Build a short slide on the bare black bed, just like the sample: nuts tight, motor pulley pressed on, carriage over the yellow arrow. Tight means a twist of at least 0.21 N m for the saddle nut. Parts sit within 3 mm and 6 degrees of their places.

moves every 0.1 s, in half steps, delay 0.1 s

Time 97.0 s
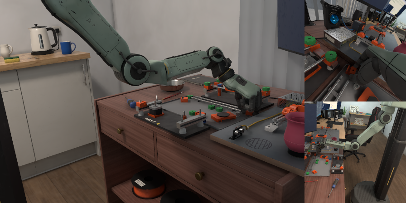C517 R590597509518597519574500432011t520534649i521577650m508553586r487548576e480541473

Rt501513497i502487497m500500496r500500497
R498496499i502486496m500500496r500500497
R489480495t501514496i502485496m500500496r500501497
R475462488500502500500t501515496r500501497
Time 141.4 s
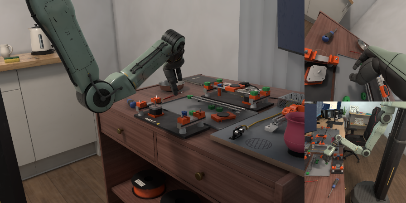C517 R521579539516598509496491600007t520537649i521573650m508553589r487548580e451557459

R578518499504558508500t499504500i500494500
R579520498506556506500t499504500i500494500
R578518499506556506500t500504500
R578518499504556508500t500504500
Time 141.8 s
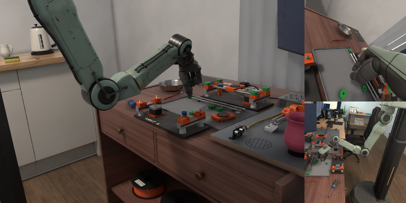C517 R538583538512599506539489592000t519541649i522566651m508553589r487548580e455555461

R572516501504552505500t500504500i500498499
R560514500504546505500t500504500
R543510500503532502500t500505500
R527506499500520500500t500505500
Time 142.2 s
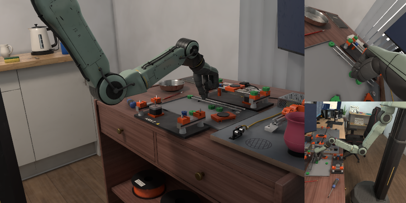C517 R554586538507600506571491569000t519546649i522563650m508553589r487548580e461553465

R520506499500516500500t501504499i501495499
R517504500500514500500t501509496i502488496m500500497r500500497
R510504500t502515494i503482494m500500496r500500496
R504500501t502517494i503482493
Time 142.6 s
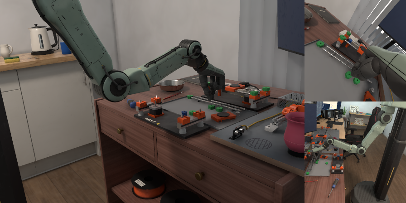C517 R559588538507600505580491559000t519548649i522562650m508553589r487548579e463551467

Rm500500496r500500496
Rt501509498i501493498m500500496
Rt501507498i500498499m500500496r500501497
Rt501512497i501492497m500500498
